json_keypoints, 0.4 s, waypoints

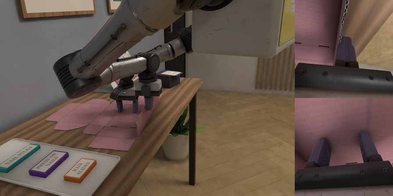R 528 -74 795, 0 0 -100, 91 42 0, 59. L 382 -49 849, 0 -1 -100, -91 -42 0, 0. Base. Camera -195 646 1207, 61 -72 -34, -78 -63 -5
{"right": {"points": [528.3, -74.2, 914.9, 492.3, -90.9, 794.8, 564.4, -57.5, 794.9]}, "left": {"points": [382.3, -48.6, 969.0, 373.2, -53.4, 849.1, 391.4, -45.0, 849.0]}, "base": [0.0, 0.0, 0.000]}

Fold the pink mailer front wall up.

{"right": {"points": [525.0, -75.3, 907.0, 488.8, -92.3, 787.1, 560.9, -58.6, 786.9]}, "left": {"points": [418.3, -30.2, 952.2, 408.5, -34.4, 832.3, 426.8, -26.2, 832.2]}, "base": [0.0, 0.1, 0.000]}
